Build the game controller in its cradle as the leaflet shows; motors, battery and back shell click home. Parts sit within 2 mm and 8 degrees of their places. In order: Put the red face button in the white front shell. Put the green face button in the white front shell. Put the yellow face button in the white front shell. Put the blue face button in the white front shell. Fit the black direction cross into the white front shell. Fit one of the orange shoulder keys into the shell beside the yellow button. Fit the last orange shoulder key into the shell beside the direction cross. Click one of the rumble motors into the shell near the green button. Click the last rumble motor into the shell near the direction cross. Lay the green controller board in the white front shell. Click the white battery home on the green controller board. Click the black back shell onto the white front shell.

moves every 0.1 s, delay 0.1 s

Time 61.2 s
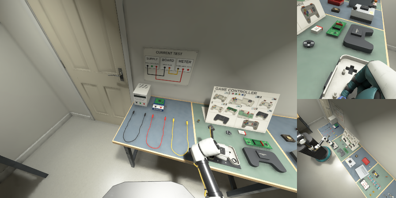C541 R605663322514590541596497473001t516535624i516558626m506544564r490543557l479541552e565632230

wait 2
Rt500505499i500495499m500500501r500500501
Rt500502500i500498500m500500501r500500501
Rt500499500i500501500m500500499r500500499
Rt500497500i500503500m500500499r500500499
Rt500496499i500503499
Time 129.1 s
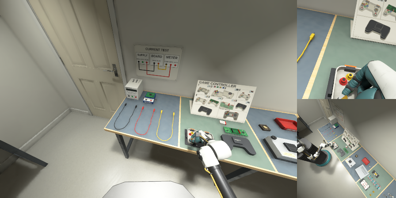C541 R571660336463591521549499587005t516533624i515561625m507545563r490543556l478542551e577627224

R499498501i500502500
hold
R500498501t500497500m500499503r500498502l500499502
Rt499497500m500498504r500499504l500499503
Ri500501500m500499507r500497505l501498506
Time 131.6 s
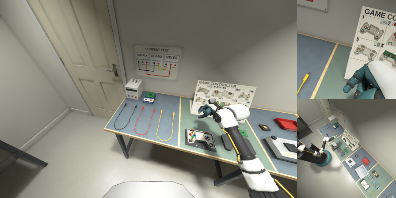C541 R583625361461590516537499593016t515525625i515568625m506544574r490540566l479539560e595613255

hold
R499499499
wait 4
B500498500
B499495500
B499492500
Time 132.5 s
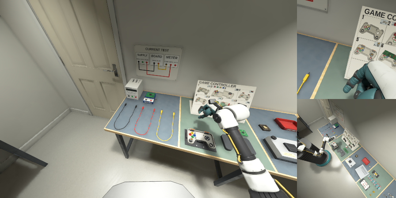C541 R583625361461591516537499593016t515525625i515568625m506544574r490540566l479539560e596613255

B498489500
B498486499
B498483499
B498481499
B497478500
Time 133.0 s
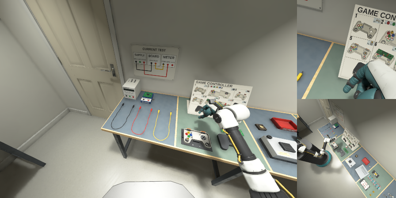C541 R584625361461591516537499593016t515525625i515568625m506544574r490540566l479539560e595613255

B496475500
B496473499
B496471499
B496468499
B495465499
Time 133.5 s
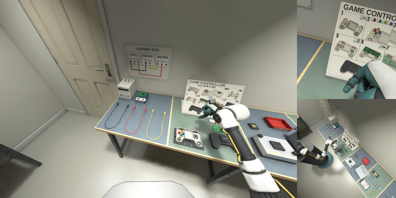C541 R584625361461591516537499593016t515525625i515568625m506544574r490540566l479539560e596613255

B495464499
B494461499
B494460499
B494457499
B494456499
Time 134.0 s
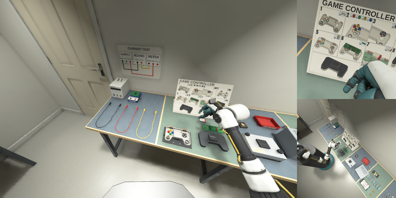C541 R583625361461590516537499593016t515525625i515568625m506544574r490540566l479539560e596613255

B494454499
B493453498
B493452498
B493450499
B493449499
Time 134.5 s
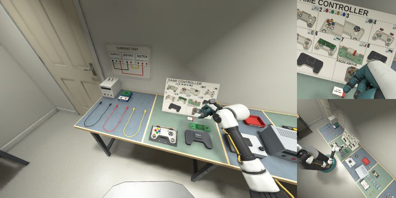C541 R583626361461590516537499593016t515525625i515568625m506544574r490540566l479539560e593613255

B493448499
B493448498
B493447498
B492446498
B492446499
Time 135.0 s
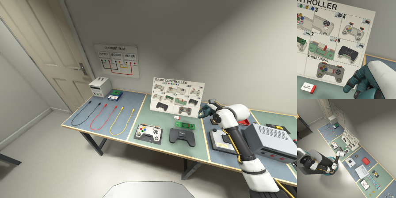C541 R583626361461590516537499593016t515525625i515568625m506544574r490540566l479539560e595613255

B492445499
B493446499
B493447498
B493446498
B492446498
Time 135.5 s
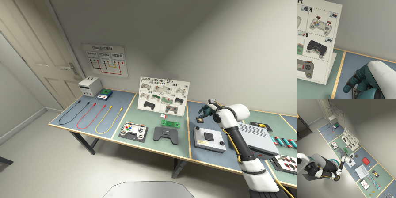C541 R583625361461591516537499593016t515525625i515568625m506544574r490540566l479539560e595613255

B492448499
B493448499
B493448499
B493450498
B493450499
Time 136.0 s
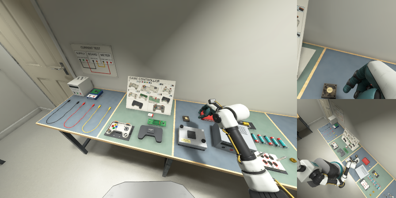C541 R583625361461590516537499593016t515525625i515568625m506544574r490540566l479539560e592613255

B493452499
B493454499
B494456498
B494456498
B494459499
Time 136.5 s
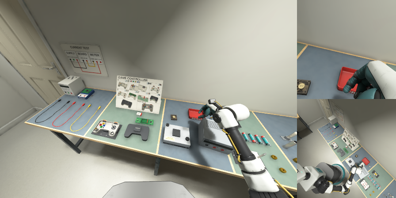C541 R583625361461590516537499593016t515525625i515568625m506544574r490540566l479539560e595613255

B495460499
B495462499
B495465499
B495467499
B496470499
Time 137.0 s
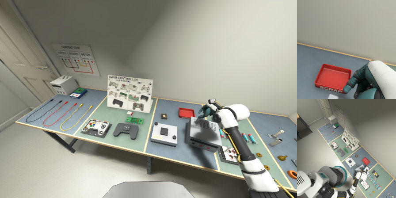C541 R583626361461590516537499593016t515525625i515568625m506544574r490540566l479539560e593613255

B496472499
B497475500
B497477500
B497479500
B497482499
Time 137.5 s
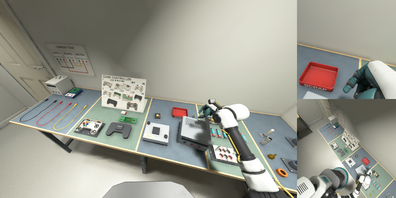C541 R583625361461590516537499593016t515525625i515568625m506544574r490540566l479539560e594613255

B498485499
B498488499
B499490500
B499494500
B500496500
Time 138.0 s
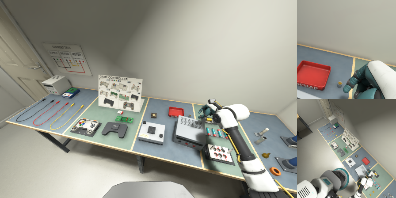C541 R583625361461590516537499593016t515525625i515568625m506544574r490540566l479539560e594613255

hold
hold
hold
R502508511500499500500
R505518522500497500500
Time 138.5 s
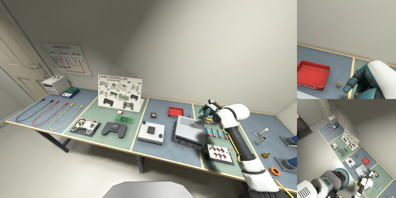C541 R583626361461591516537499593016t515525625i515568625m506544574r490540566l479539560e595613255

R507526534500496500500
R508527539500495500500
R508528541500495500500
R508528539500495499500
R507530535500496499500
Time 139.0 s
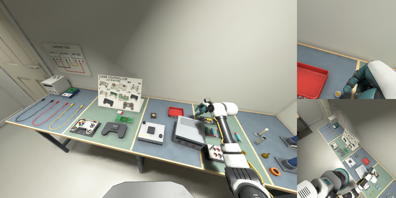C541 R588641381459590512528500596016t515525625i515568625m506544574r490540566l479539560e581614275

R506531529501496499500
R504529520501497500500
R502527513501497500500
R501521506500498499500
R500515502500499499500
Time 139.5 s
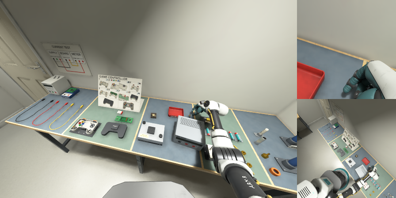C541 R590655391458590509522500597016t515525625i515568625m506544574r490540566l479539560e575609287

R500507499
hold
hold
R499498499
hold
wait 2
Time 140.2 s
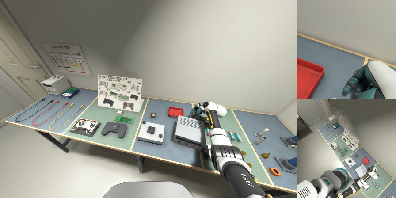C541 R590659391458590509522500598016t515525625i515568625m506544574r490540566l479539560e574607289

hold
R499497498
R500497498
R500497498
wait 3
R495504498
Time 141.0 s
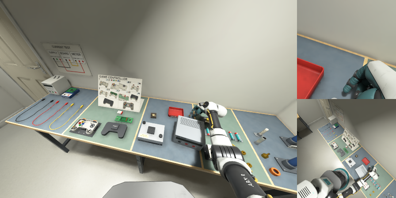C541 R591658391458590509522500598016t515525625i515568625m506544574r490540566l479539560e574608289

R492509498
R490511499
R492507500
R494505500
R496502499
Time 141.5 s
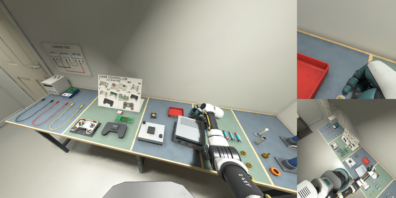C541 R587663391458590509522500598016t515525625i515568625m506544574r490540566l479539560e572609289

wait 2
R499498499
Rt500506500i500496500
hold
Rt500506500i500496500
Rt500505500i500496500
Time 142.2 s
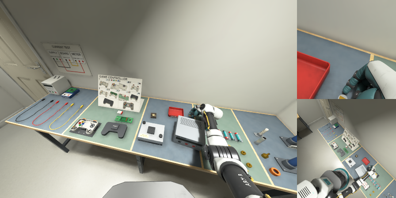C541 R587664391458590509522500598010t515530625i516565625m506544574r490540566l479539560e572609289

Rt500505500i500496500
Rt500505500i500496500
Rt500506498i500494498
Rt502519493i503482493m500500497r500500497l500500498
Rt503530486i505471487
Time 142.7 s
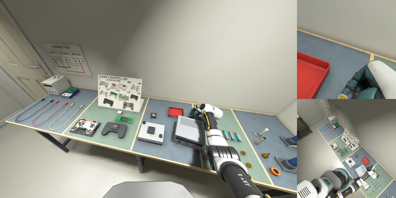C541 R587664391458590509522500598004t515534625i515562625m506544574r490540566l479539559e572609289

Rt504533483i506469484m500500497l501500497
Rt504533484i506468484m500500497r500500497
Rm500500497l501501497
Rm500500497r500500497
Rm500500497r500500497l500500498
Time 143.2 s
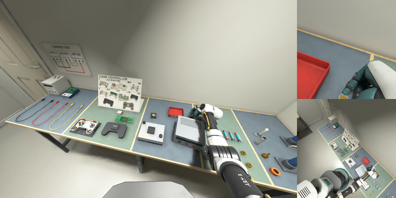C541 R587664391458590509522500598002t515536624i515561625m506544569r491540561l479540555e572609289

Rm500500497l500500498
R499496499m500500497r499500497l500500498
R499486499
R499473498500501500500m500500497r500501498l500501498
R498459494500506500500
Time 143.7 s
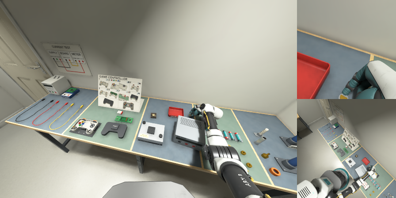C541 R587661391458590509522500598002t515536624i515561625m506544565r490540558l479540552e572609288

R497452488500511500500
R495450478500514500500m500501499r499501499l500501499
R493453470500515500500
R491459463500515500500
R491462459500515500500r500502499
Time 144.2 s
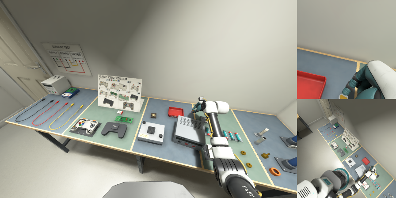C541 R585638382461590518542500591003t515536624i515561625m506545562r490542556l478542551e577618273

R491467462499513500500
R492470469499511500500
R495481482500506501500
R497491492
R499498499499500500500
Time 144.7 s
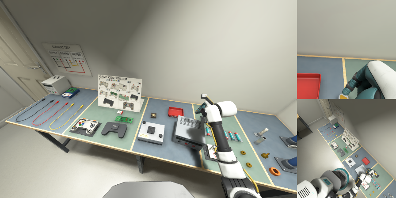C541 R582625368465590525558499581003t515536624i515561625m506545562r490543555l478542550e580621265

R499498500499500500500
hold
hold
B500501501
B501506504
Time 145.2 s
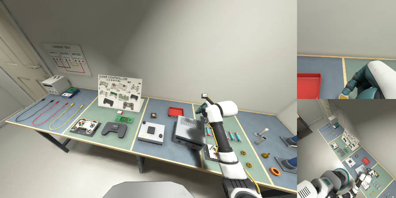C541 R582625368465590524558500581003t515536624i515561625m506545562r490543555l478542550e580621265

B502515509
R497498500 B503525515
B504533520
B505541525
B506548529
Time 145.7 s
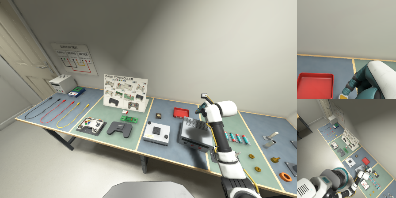C541 R581625368465590524558500581003t515536624i515561625m506545562r490543555l478542550e575621266

B507555533
B507560537
B507565539
B507570542
B507572544
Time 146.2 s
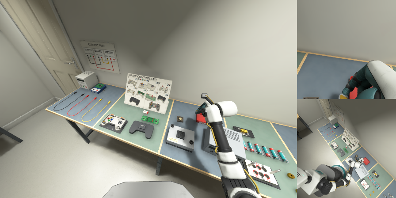C541 R581625368465590524558501581003t515536624i515561625m506545562r490543555l478542550e578621265

B507573545
B508574545
B508574545
B507571544
B507570543
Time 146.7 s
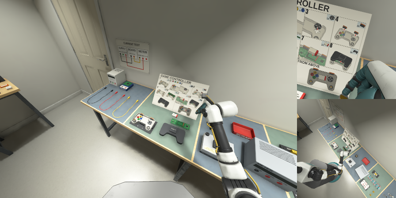C541 R582625367465590524558501581003t515536624i515561625m506545562r490543555l478542550e576621266

B507567541
B507561537
B506556534
B506549529
B505542526
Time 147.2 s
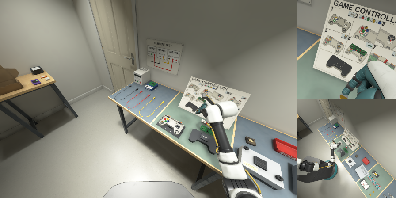C541 R583625367465591524558500581003t515536624i515561625m506545562r490543555l478542550e579620265

B504534521
B503526517
B502518511
B501509505
hold
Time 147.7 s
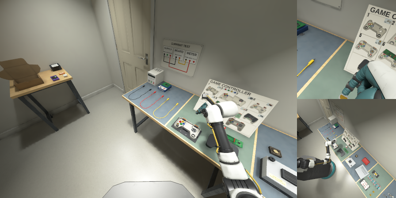C541 R583625368465591524558500581003t515536624i515561625m506545562r490543555l478542550e582620264

hold
hold
hold
hold
R495509487500505500500
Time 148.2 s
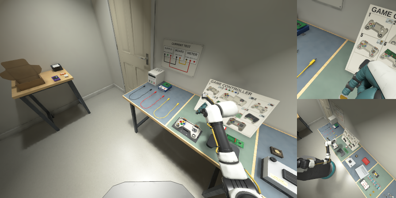C541 R582625368465590524558501581003t515536624i515561625m506545562r490543555l478542550e579621265

R495521473500510500500
R494530460500514500500
R493531457500515500500
R492534459500516500500
R493536465500515500500
